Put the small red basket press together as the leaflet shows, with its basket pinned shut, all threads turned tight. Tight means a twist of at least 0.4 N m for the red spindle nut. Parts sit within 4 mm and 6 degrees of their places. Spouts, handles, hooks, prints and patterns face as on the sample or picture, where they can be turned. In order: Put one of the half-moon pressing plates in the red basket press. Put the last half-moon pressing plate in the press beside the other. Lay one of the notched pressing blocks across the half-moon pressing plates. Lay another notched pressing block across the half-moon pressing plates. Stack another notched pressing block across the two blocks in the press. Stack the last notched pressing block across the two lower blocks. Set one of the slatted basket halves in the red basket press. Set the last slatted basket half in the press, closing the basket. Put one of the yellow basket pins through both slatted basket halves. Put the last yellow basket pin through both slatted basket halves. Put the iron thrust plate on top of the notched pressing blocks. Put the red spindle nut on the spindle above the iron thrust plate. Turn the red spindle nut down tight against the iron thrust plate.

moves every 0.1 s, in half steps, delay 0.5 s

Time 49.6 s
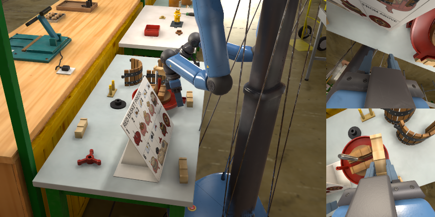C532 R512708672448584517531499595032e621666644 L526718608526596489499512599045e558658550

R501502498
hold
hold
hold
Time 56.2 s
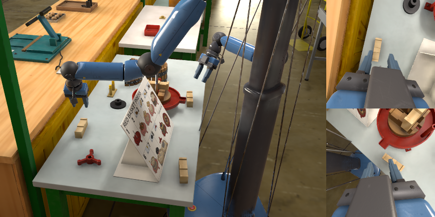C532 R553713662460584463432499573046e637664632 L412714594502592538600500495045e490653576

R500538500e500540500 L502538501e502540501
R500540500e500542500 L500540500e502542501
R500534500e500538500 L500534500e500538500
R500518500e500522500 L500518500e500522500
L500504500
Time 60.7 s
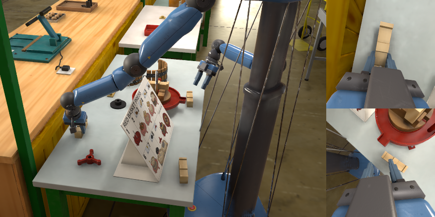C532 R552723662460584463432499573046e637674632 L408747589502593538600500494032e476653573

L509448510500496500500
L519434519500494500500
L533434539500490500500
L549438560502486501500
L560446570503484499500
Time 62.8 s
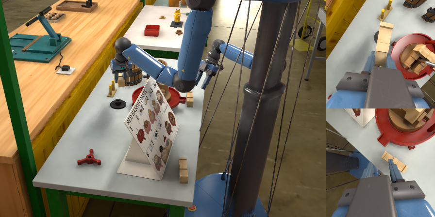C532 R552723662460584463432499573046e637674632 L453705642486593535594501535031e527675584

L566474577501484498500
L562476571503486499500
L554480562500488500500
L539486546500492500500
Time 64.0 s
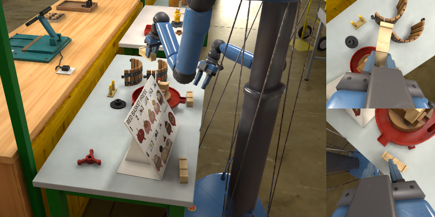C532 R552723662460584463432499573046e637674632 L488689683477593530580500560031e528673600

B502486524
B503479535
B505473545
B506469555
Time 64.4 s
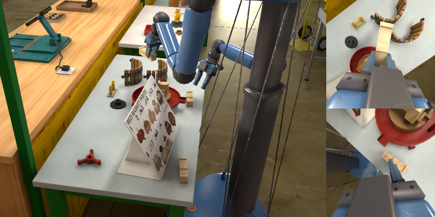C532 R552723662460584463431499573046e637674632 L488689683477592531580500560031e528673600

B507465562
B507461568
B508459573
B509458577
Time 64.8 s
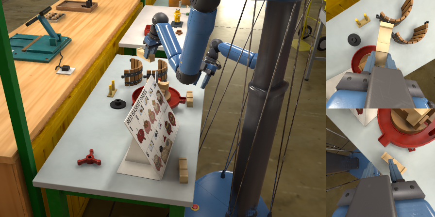C532 R552723663463584460426499567046e638674639 L485689678475592529575500566031e531673600

B509457578
B509456577
B509458574
B508460570
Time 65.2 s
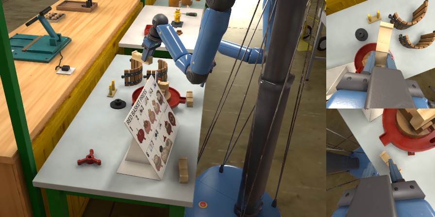C532 R550723667472584453414499551046e640674658 L482689669470592523561500580031e542673600

B507464565
B506468558
B505473549
B503478539
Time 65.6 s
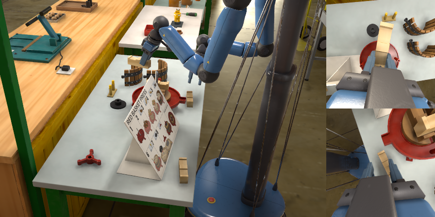C532 R547723670483584448404499529046e636674683 L480689656465592516540500592031e554673603

B502484528
B502490517
hold
hold
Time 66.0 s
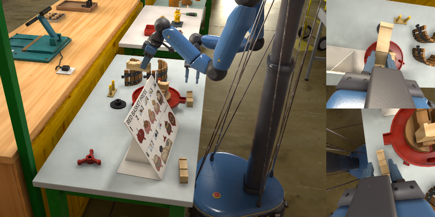C532 R543723673494584446401499511046e628674703 L481689646463592508522500598031e564673609

hold
hold
hold
hold
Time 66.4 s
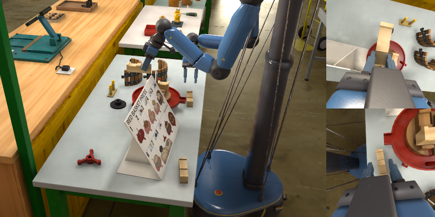C532 R542723674498584445400499503046e623674711 L481689642462592506515500599031e568673612

hold
hold
hold
R500500500500500500525 L503500499
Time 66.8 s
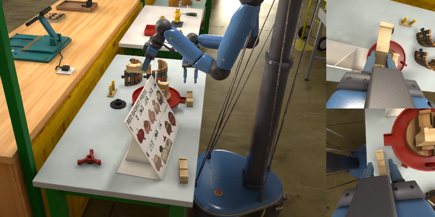C532 R542723673498584445400499503046e623674711 L481689642462592506515500599031e568673612

R503504510 L510506495
R505510521 L520514490
R505516534 L540526478
R505520538 L556538469
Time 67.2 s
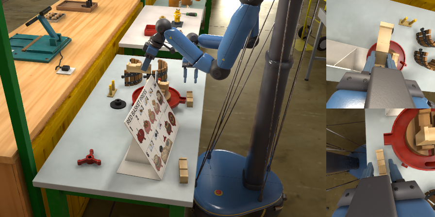C532 R542723673498584445400499503046e623674711 L481689642462592506515500599031e568673612

R506516532 L566550471
R506510519503500499500 L566556483
R503504510 L550560514
L534562542
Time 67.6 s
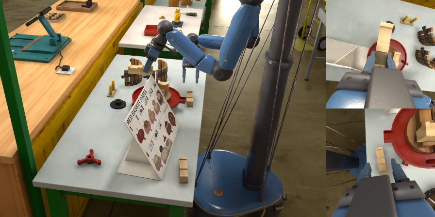C532 R542725676498584445400500503067e624674711 L484691641462592506515500599031e571674611

L521556548
L513546541
L506532525
L502520513
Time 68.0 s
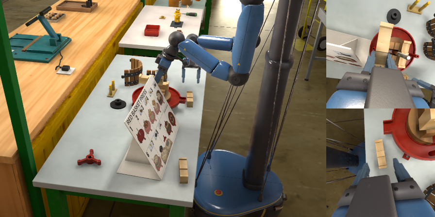C532 R543728682498584446400500503071e624674709 L498703636462592506515500599031e587676604

L501508504
hold
hold
hold
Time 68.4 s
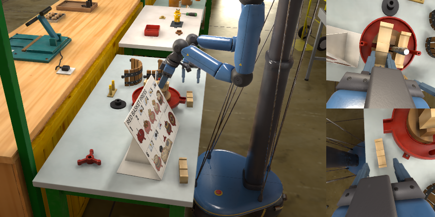C532 R543728683498584446400500503071e624674708 L502714645462592505515500599031e592676602

R499514496 L501506503
R499530491 L501512503498500499500
R498546487 L502516501
R499554485498502499500 L500518500
R499554485 L500518500
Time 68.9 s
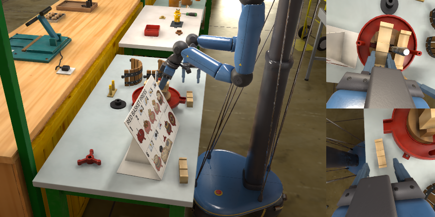C532 R543728682498584446400500503071e624674708 L502716646462592506515500599031e591676602

R500548487 L500514500
R500536489 L500508500
R500524494
R501512498
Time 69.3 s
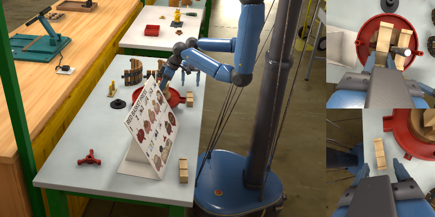C532 R543734681498584446400500503071e623674709 L502719647463593505515501599031e591676602

hold
hold
R501498498500500500460 L501500498500500500514
R501500498500500500460
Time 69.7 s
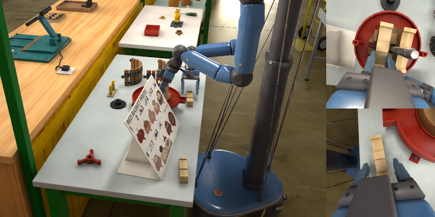C532 R543745678498584445400500504071e621674710 L502722647463593505515501599031e592676601

R500500500500500500460
hold
hold
R500500500500500500460
R502500501500500500460
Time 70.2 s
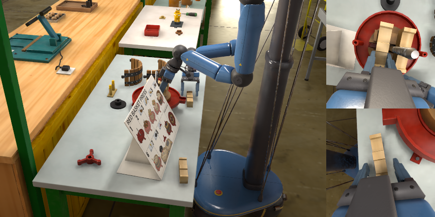C532 R543746677498584445400500504071e621674710 L502722647463593505515500599031e592676601

R502500501500500500468
hold
hold
hold
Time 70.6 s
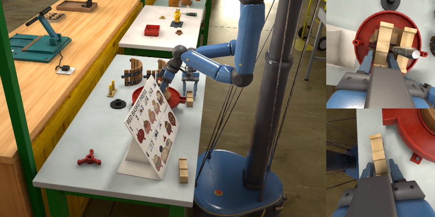C532 R543746677498584445400500504042e621674710 L502722646463593505515500599045e592676601

hold
R500484500 L504484501
R498466499 L506468500
R490446503499502504500 L510452497
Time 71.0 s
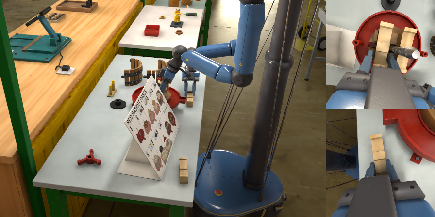C532 R543746677498584445400500504032e621674710 L502722646463593505515500599045e592676601

R481430506498504506500 L512442490500496500500
R467416509497508509500 L511444464499482502500
R457410512496510511500 L508454431501468504500
R450410514494510511500 L506478407501458504500
R442412513495510509500 L504500395499454504500
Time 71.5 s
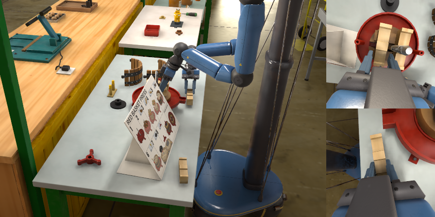C532 R543741678498584445400500504032e622674710 L503717646463593505515500599045e592676601

R430420511498512506500 L501512390498454506500
R420432510499512502500 L501518390498454506500
R410450508502512494500 L501518390498454506500
R404468506502512488500 L501518392496454505500
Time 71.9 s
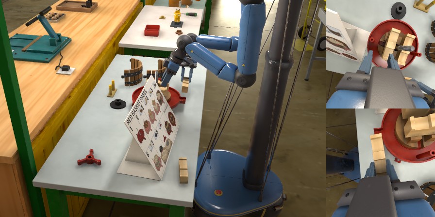C532 R535723680488582444401493511032e622674709 L505706636460592499498500600045e595676600

R404482502501512490500 L501520390497454503500
R410490497500514494500 L502520388497454503500
R424496486497516501500 L506518388494454504500
R444500473497516509500 L508518390494456504500
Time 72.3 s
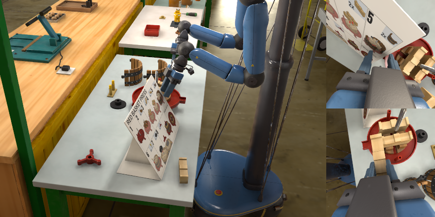C532 R519707682481581444402490519032e611676709 L506709612460590485464499593045e603675598

R461502450500500506500 L515520393494454504500
R473502427501482496500 L521522395495452502500
R482506421503474491500 L528526398495454502500
R489510430503476491500 L534530400495454502500
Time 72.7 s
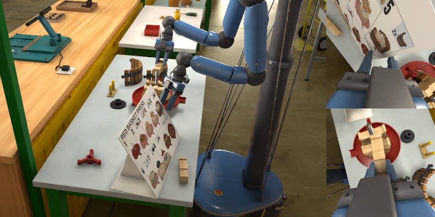C532 R499703682481582446404497529032e589675711 L507713588466589470434500575045e606674602

R498514457502484494500 L545532404493452502500
R507516486 L551530410493454502500
R509510499500498500500 L552526425496460501500
R504502501500500500500 L547522440496466501500
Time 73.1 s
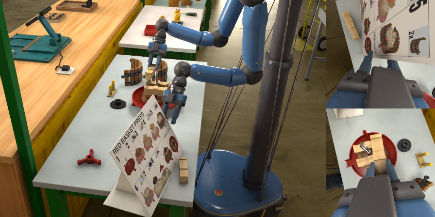C532 R491704670483582446403496525032e580673708 L511718565476587457412500548045e603675606

L532518458496478501500
L518512474498486499500
L508506488
hold
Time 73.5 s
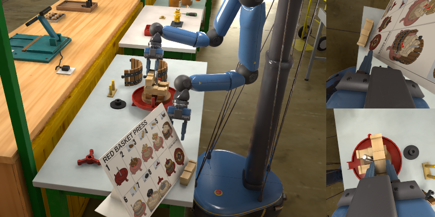C532 R490707662492584446401500515032e573670705 L520725544492585448401500516045e599675608

hold
hold
hold
R502506501500498500500
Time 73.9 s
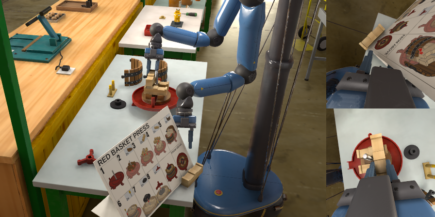C532 R490707662492584446401500515032e573670705 L527728536500584446400500500045e597675608

R501512503498498499500
R501516503498498499500
R500518500
R501518498
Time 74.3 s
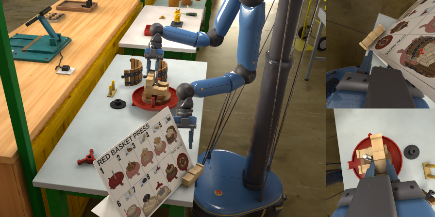C532 R490707662492584446401500515032e573670705 L527728536500584446400500500045e596675608

R502514501
R502508501
hold
hold
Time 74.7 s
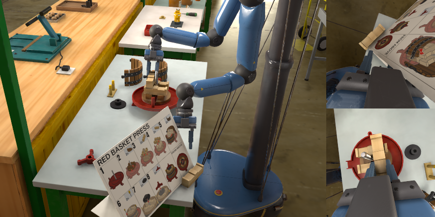C532 R490710663493583445401500514032e573670706 L527728536500584446400500500045e596675608

R500500500500500500514
hold
hold
hold
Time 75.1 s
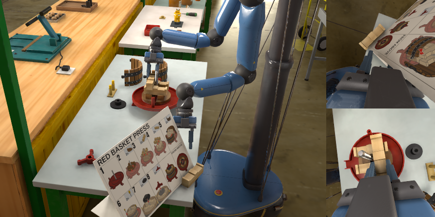C532 R491713663493583445401500514032e574671706 L527728536500584446400500500045e596675608

hold
hold
hold
hold
R501486503 L502496505
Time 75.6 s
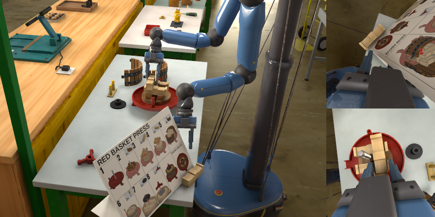C532 R491713663493583445401500513046e574671706 L527728536500584446400500500045e596675608

R502472507 L504494512
R502458513 L508488520
R500452519501500503500 L508482526
R488462540504502518500 L506470536
R473480563506504536500 L503460544
R462496582517506548500 L503456546498502499500
R456508593528508553500 L500456542496504499500
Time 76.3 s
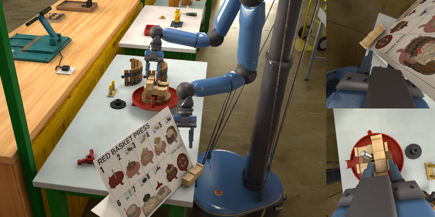C532 R491710663493583445401500514046e574671706 L527728537500584446400500500045e597675608

R456520593539508550500 L494460530489512496500
R460530588548510545500 L488464515481522493500
R467536575550510533500 L485468505478526490500
R476536560546508521500 L483470500477526492500
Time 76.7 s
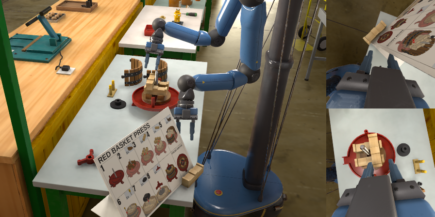C532 R488702672480583448402486515046e577672708 L528721545500584445400500500045e602675609

R486528540532506511500 L483472500477526492500
R493518521519504507500 L483474500476524491500
R497508509509502503500 L481472500475524493500
L483472500475524493500
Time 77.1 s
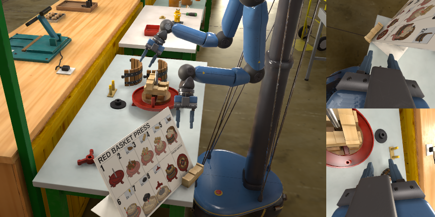C532 R478706692447580472415448511046e588674710 L527712552497579439401503510045e606674608

L483472500475524493500
L483472500475524493500
L481472500475524493500
L481472500473524492500
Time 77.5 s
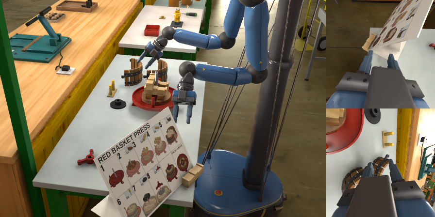C532 R475712701438578494422438500046e591675709 L524706552489567427405513527045e609674606

L482472502472522494500
L482470502472522494500
L482470502472522494500
L482472502472520496500
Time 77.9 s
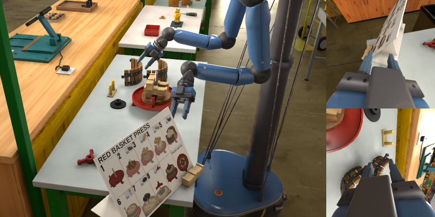C532 R475713702438578496422438500046e591675709 L520700552478554419412525541045e612673605

L484476503477516498500
L489482502484512498500
L494490500490506499500
hold
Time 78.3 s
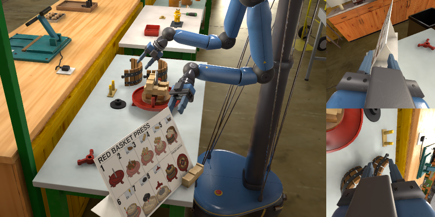C532 R475713701438578496422438500046e591675709 L515694552465538414422539549045e616672604

hold
hold
R500500500 L497502490500500500477
L490504480
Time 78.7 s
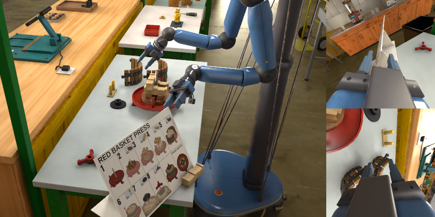C532 R475713701438578496422438500046e591675709 L512689553455524414429549550045e618671603

L485508471
L482508466502500501500
L483508464
L482510466
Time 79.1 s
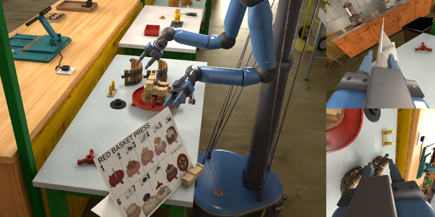C532 R475713701438578496422438500046e591675709 L512688552455522414429550550045e618671603

L486508474
L492504480
L497500490
L499500497
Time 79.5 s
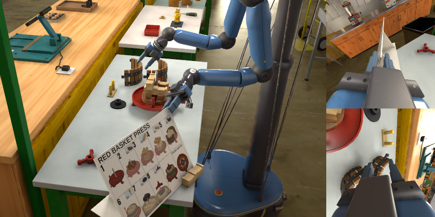C532 R475713701438578496422438500046e591675709 L508690546455523414429550550022e615672606

hold
hold
L500500500499500502478
hold
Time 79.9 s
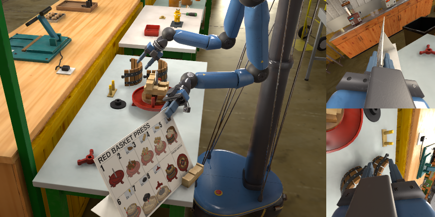C532 R475713701438578496422438500046e591675709 L506691540455523414429550550022e610673608

L502500501500500500500
hold
hold
hold
hold
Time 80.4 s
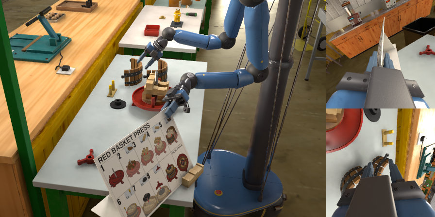C532 R475713701438578496422438500046e591675709 L505692540455522414429549550022e610673608

hold
L499498504
L499498510500498500500
L496498518
L494496523499498502500
L492496529499496502500
L492496535497496501500
